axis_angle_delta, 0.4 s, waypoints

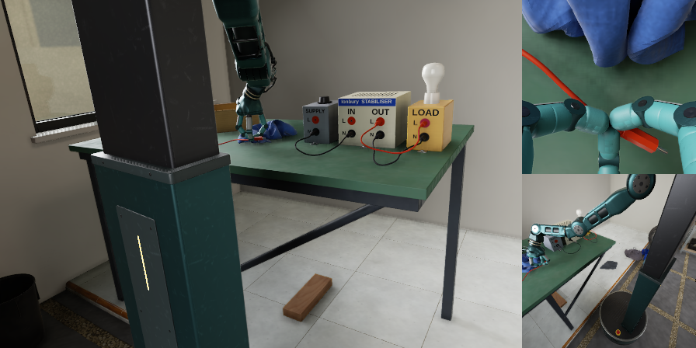R 508 392 27, 0 2 -100, 12 -99 -2, 3, tips 0 -9 134, 9 5 138, -9 5 138. Base. Camera -435 -523 305, 70 65 -30, 66 -74 -8

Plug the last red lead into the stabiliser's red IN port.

position: 0.0 0.0 0.7; rotation: 0.67 0.49 0.56 0.1; gripper: 0.0; thumb: 0.0 0.0 0.0; index: -0.6 -0.4 -0.5; middle: 0.6 -0.4 -0.5
base: 0.0 0.0 0.0
